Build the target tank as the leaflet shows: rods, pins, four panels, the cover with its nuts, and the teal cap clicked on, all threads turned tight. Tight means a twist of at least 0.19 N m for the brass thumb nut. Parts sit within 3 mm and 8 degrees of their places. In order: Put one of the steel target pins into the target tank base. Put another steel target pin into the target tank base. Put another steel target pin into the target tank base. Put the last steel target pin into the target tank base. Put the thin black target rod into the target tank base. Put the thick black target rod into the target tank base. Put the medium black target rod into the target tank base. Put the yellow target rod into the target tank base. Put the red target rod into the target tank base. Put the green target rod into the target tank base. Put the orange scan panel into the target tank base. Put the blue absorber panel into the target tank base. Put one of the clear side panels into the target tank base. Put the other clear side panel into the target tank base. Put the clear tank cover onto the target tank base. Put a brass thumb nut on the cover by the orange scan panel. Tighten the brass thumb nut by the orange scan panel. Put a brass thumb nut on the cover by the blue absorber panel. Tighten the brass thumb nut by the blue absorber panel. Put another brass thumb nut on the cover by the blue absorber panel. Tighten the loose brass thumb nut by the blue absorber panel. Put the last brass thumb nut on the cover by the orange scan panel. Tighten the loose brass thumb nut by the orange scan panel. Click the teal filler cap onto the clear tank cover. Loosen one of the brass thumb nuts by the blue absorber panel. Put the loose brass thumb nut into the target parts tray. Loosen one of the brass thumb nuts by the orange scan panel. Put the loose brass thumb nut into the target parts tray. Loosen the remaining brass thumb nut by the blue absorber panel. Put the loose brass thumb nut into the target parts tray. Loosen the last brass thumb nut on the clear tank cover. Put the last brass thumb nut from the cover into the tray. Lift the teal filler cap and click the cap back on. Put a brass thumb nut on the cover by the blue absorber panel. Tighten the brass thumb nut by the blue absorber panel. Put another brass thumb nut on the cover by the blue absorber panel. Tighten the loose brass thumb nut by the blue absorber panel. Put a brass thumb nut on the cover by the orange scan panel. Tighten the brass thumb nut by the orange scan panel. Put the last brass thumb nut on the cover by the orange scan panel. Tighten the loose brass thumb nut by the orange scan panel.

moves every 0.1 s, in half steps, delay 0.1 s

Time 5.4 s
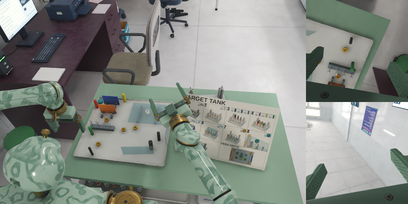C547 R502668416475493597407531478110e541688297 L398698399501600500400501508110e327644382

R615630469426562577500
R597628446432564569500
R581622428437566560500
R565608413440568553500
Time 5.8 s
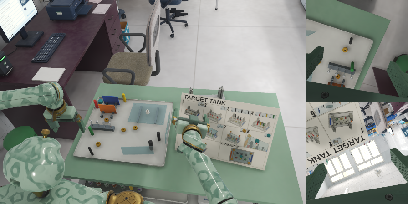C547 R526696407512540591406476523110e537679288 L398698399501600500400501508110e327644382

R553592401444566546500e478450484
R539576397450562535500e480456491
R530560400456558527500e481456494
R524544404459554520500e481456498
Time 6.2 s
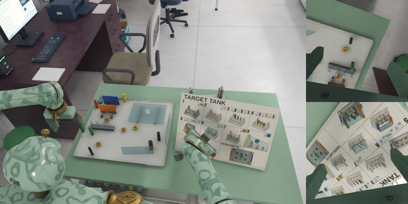C547 R537715386530576557439470573110e532669283 L398698399501600500400501508110e327644382

R517530409463550515500e481460503
R513520419467544510500e483464504
R509510428473538506500e483468504
R506504440477532503500e487472505
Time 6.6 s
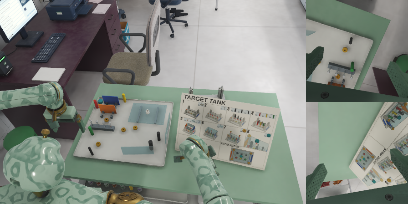C547 R540720368537590524471486595110e528660283 L398698399500600500400501508110e327644382

R503502451481526503500e491478507
R502500464484520502500e493482506
R500498474489514500500e494488504
R500498485494508499500
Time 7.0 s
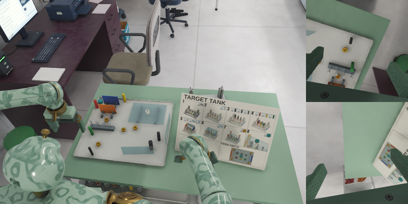C547 R541721358538592506489498599110e525656284 L398698399500600500400501508110e327644382

hold
hold
hold
R499496497e486472503 L499496497
R499482497e456414512 L499482497e501476487
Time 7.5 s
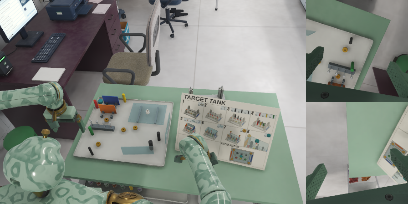C547 R541720357539592503491500600110e525655284 L398698399501600500400501508110e327644382

R497464497e435374525 L497464497e504458480
R498452499e432370532 L497450497e504450480
R500450500502498501500e441390531 L499450497e503452482
R499456502e464418524 L502458501e504458486
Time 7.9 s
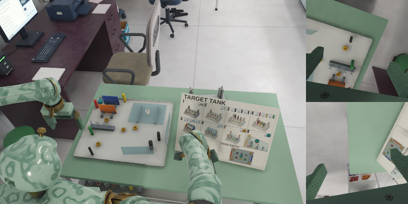C547 R541714356539592503492500600110e513632289 L398691399501600500400501508110e328637378

R499470502e495446517 L501472503e502466494
R501488503500500500500e506472511 L501488503e503482499
hold
hold
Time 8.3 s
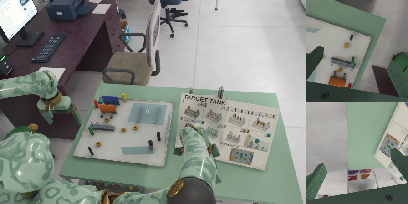C547 R541707356539592504491500600110e509619293 L398685399501600500400501508110e328629377

hold
hold
hold
B500499500
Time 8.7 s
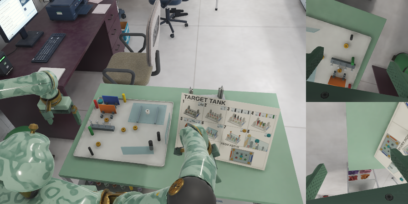C547 R541707357539592504491500600110e509619293 L398685399500600500400500508110e328630377

B500496500
B499493500
B499490499
B499487499
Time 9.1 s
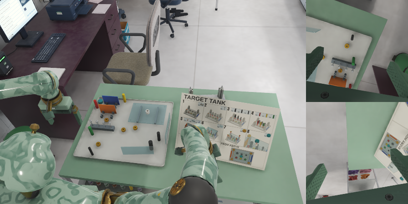C547 R542707357539592504491500600110e511619293 L400685399501600500400501508110e330630376

B499484499
L500500500 B499482499
B499479499
B499476499
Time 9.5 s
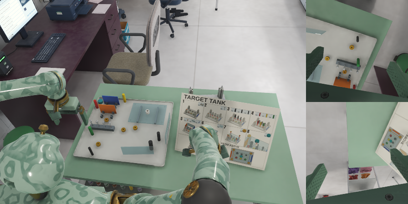C547 R549707355539592503491500600110e517619292 L407685398501600500400501509110e337630376

B498473498
B498471498
R501500498 B498469498
B498466498
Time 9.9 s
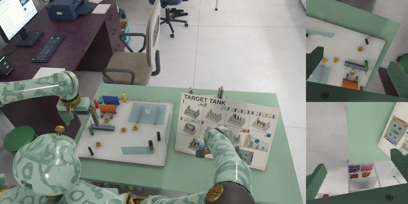C547 R561707353539592503492500600110e529619289 L418685396501600500400501509110e348630374

B498464498
B497461498
B497459498
B497458498
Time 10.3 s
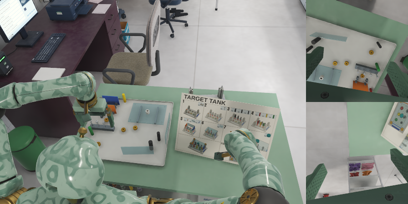C547 R576707350539592503492500600110e544619286 L434685394501600500400501510110e364630372

B497456497
B497454497
B497453497
B497451497
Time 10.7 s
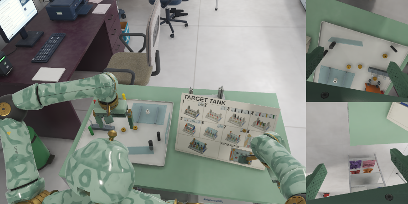C547 R596707345539592503493500600110e563619282 L454685391501600500401501511110e384630370

B497450497
B497449497
B496447497
B496446497
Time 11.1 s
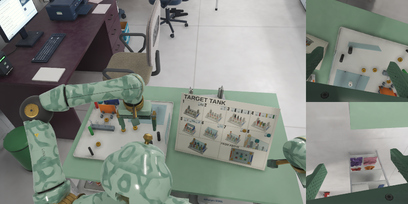C547 R617707340539592502494500600110e584619278 L476685388501600500401501512110e406630367

B497446497
B497445497
B496445497
B496444497
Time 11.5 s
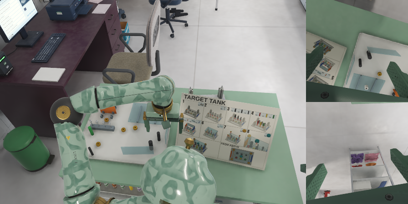C547 R641707335539592502495500600110e607619273 L500685383500600500401501512110e430630364

B496445497
B496445496
B496445496
B497444497
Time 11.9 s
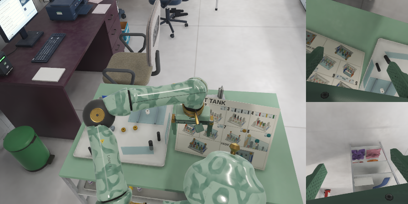C547 R665707329539592502496500600110e631619267 L525685379500600500401500513110e454630360

B497446497
B496447497
B496447497
B497448497
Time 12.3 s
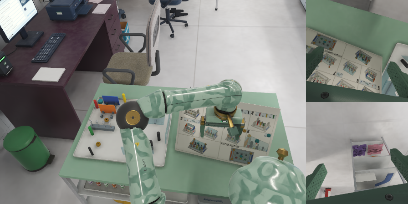C547 R689707323539592501497500600110e654619261 L549685374500600500401500514110e478630356

B497449497
B497451497
B497451497
B497454497
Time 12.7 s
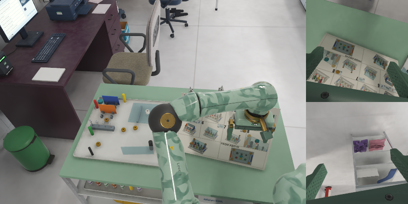C547 R711707317539592501498500600110e676619256 L572685370500600500401500515110e501630352

B497455498
B497457498
B497459498
B497461497
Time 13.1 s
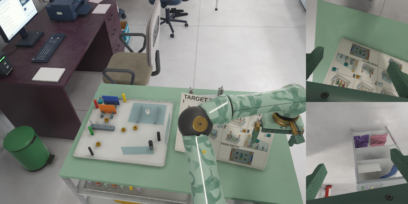C547 R731707312539592501499500600110e695619251 L592685365500600500401500516110e520630348

B498463498
B498465498
B498468498
B498470498
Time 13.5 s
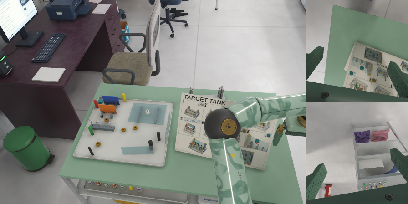C547 R747707307539592500499500600110e710619246 L609685362500600500401500517110e537630345

B498472498
B498475499
B499479499
B499481499
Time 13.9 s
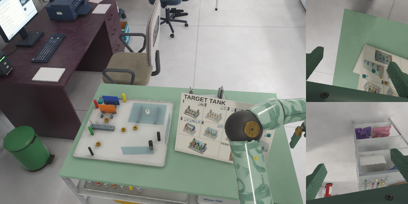C547 R759707304539592500500500600110e722619243 L621685359500600500401500517110e549630342

B499483499
B499486499
B499489499
B499492500
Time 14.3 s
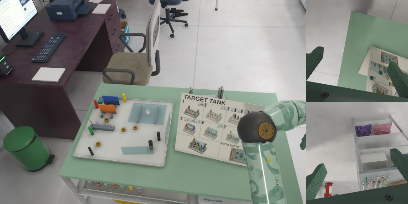C547 R767707302539592500500500600110e729619241 L629685357500600500402500517110e557630341

B500495500
hold
B500498503
B500495509
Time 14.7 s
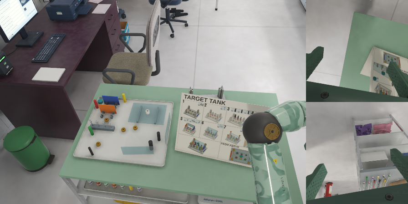C547 R769707301539592500500500600110e732619241 L631685357500600500402500518110e559630340

B500490515
B500486522
B500482530
B500478536
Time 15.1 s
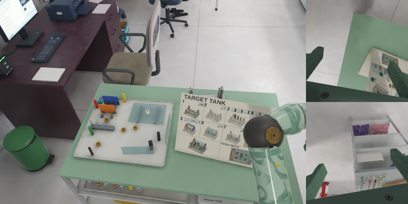C547 R771707306539592502496500600110e736619245 L630685356501600500401501513110e559630337

B501474542
B501470549
B501467554
B502463559
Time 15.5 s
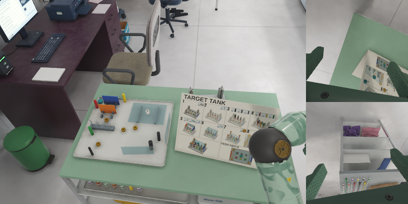C547 R774707323539592507483500599110e747619257 L628685354501600500400501501110e560630327

B502461564
B502458569
B502455572
B503453576
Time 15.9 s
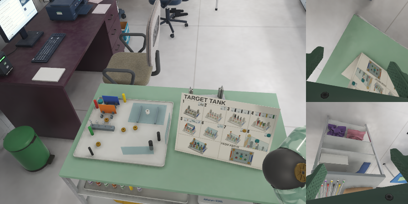C547 R775707348537592514465500594110e761619278 L626685352501600500402501482110e564630311

B503452579
B503450581
B503448583
B504449583
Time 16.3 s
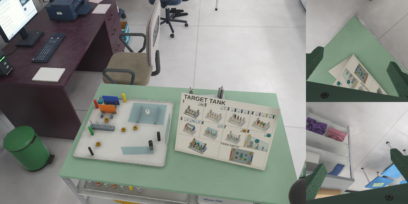C547 R769707379532592522444500583110e773619308 L624685347501600500409501459110e574630294

B504448585
B503448585
B503448585
B503449583
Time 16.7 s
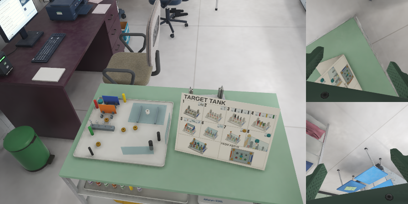C547 R756707410526592529425500566110e777619342 L623685343501600500422501437110e588630278

B503449582
B503451579
B503453576
B503455573
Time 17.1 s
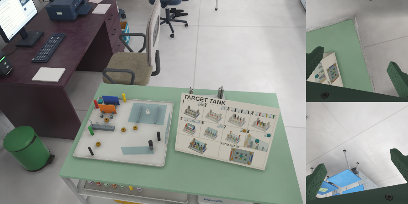C547 R736707436518592535411500545110e772619376 L623685338500600500440501420110e605630267

B503457570
B502460565
B501462561
B501465556
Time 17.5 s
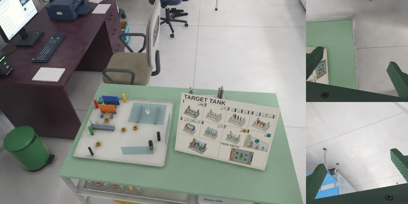C547 R713707454510592538403500526110e762619402 L624685334500600500458501409110e621630261

B501469550
B501473544
B501477538
B501480532
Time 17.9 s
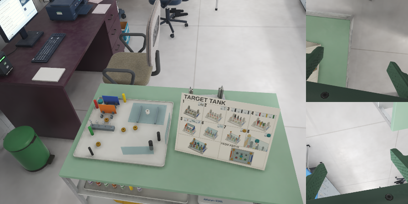C547 R695707464504592539401500511110e751619420 L626685332500600500472500404110e634630259

B500484525
B500489518
B500493511
hold
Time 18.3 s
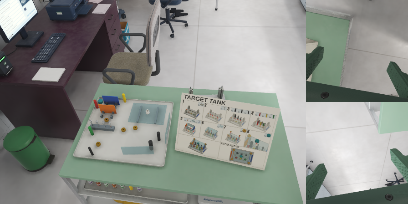C547 R685707467501592539400500503110e745619428 L626685331500600500480500402110e641630258

hold
hold
hold
B500498500
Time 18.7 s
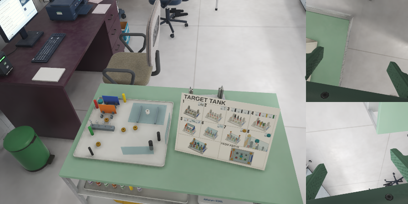C547 R684707468501592539400500502110e744619429 L626685330500600500481501402110e641630258

B500494500
B501490501
B501486501
B501481500
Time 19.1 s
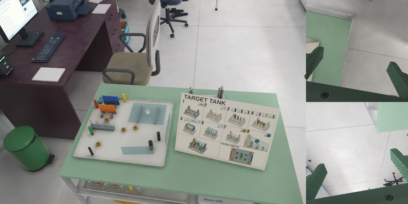C547 R684707471500592539400500502110e744619432 L627685333500600501481501402110e642630261

B501477500
B501473501
B501469501
B502465501
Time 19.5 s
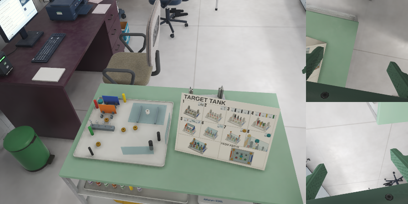C547 R686707481501592539400500501110e745619441 L628685343500600501481501402110e643630270

B502463501
B502459502
B502456502
B502453501
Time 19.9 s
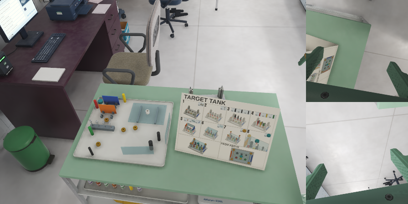C547 R687707497500592539400500501110e747619457 L630685360500600501482501402110e645630286

B502451501
B503448502
B503446502
B502445502
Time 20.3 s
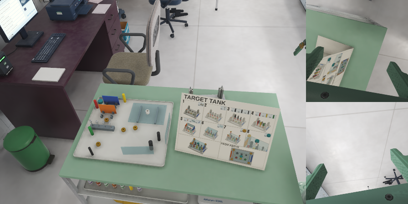C547 R690707519500592539400500501110e749619478 L633685381500600501482501402110e649630306

B502444502
B503444501
B503442501
B503442502
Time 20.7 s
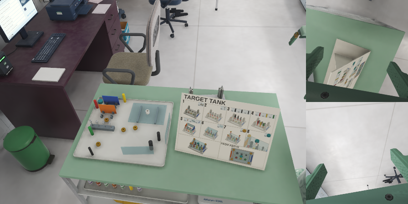C547 R692707543500592539400500500110e752619502 L637685404500600501482501402110e652630330

B503443502
B503443502
B502444502
B502444502
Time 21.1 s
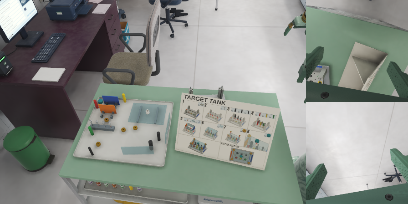C547 R694707567500592539400500499110e755619527 L639685429500600500483501401110e655630354

B503446501
B503448501
B502450502
B502452502
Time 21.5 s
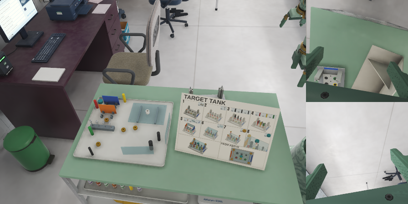C547 R696707590500592539400500499110e757619551 L642685451500600500483501401110e659630377

B502455501
B502458501
B502461501
B502464501
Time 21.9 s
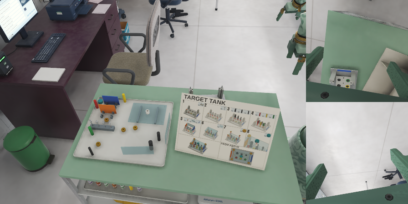C547 R698707609499592539400500499110e759619570 L644685470500600500484500401110e661630396

B502467501
B501471501
B501476501
B501479501
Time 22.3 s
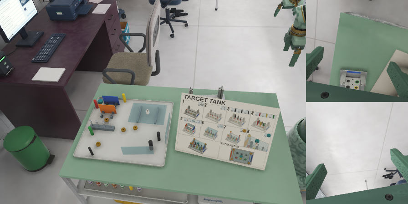C547 R699708623499592539400500498110e760619585 L646685484500600500484500401110e663630410

B501483501
B501488500
B500492500
hold
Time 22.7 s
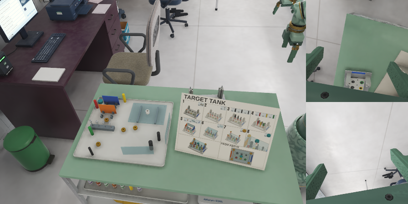C547 R700707629499592539400500498110e760619592 L646685490500600500484500401110e664630418

B500498503
B500495508
B500491514
B501487521
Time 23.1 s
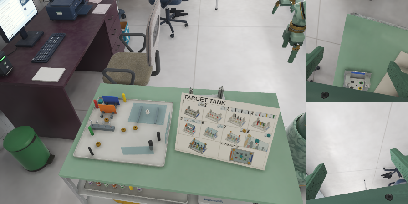C547 R697707629499592539400500497110e760619594 L647685489500600501486501401110e665630419

B501483528
B501479534
B501475541
B501472546
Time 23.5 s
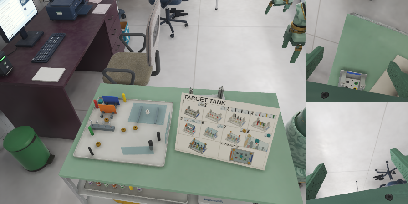C547 R685707632495592539401500488110e752619602 L648685488500600501495501400110e671630419

B501468552
B502464558
B502462562
B503459567
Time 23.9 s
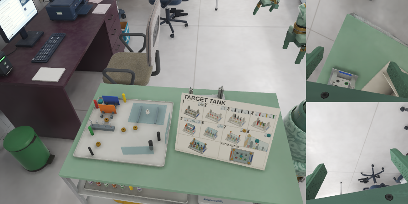C547 R664707635489592537404500472110e735619614 L650685486500600501511501401110e684630422

B503456571
B503454575
B503452578
B504451579
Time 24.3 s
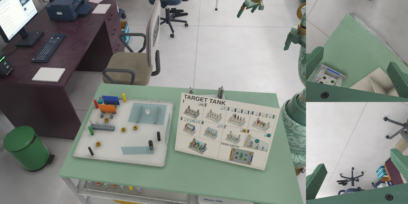C547 R635707632481592534412500452110e709619627 L653685484500600501532501405110e700630428

B504449583
B504449584
B504448584
B504448584
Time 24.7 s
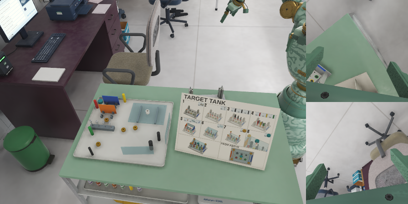C547 R603707621473592528427500431110e677619635 L657685483500600501555501416110e717630440

B504447586
B504448585
B504449583
B504449582
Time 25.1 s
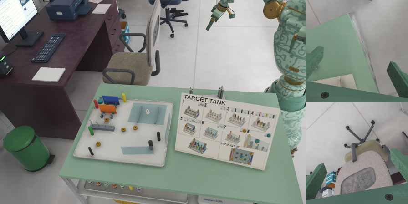C547 R574707603467592521447500415110e642619635 L662685482500600500574501433110e730630455

B504451580
B503453576
B503455572
B503457570
